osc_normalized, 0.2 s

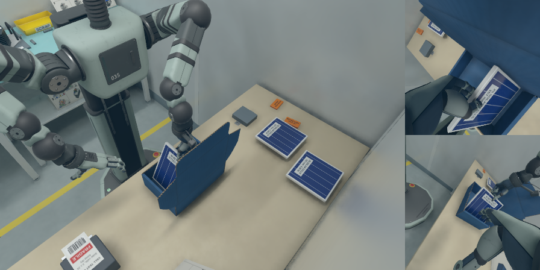R 337 -274 1000, -4 -14 -99, 35 93 -14, 81, tips 13 -31 89, 18 110 89, 3 111 91, -11 111 88. L 455 -41 963, -3 -58 -81, -6 -81 58, 6, tips 13 -33 103, 19 -52 105, 5 -51 104, -8 -36 47. Base. Camera 864 -376 1710, -44 47 -76, 72 69 2

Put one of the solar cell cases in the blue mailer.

[0.001, -0.002, -0.001, 0.000, 0.000, 0.000, -1.00, 0.000, 0.000, 0.000, 0.000, 0.000, 0.000, 0.000, 0.000, 0.000, 0.000, 0.000, 0.000, 0.006, 0.008, -0.124, 0.000, 0.000, 0.000, 1.00, 0.000, 0.000, 0.000, 0.000, 0.000, 0.000, 0.000, 0.000, 0.000, 0.000, 0.000, 0.000, 0.000, 0.000, 0.000]
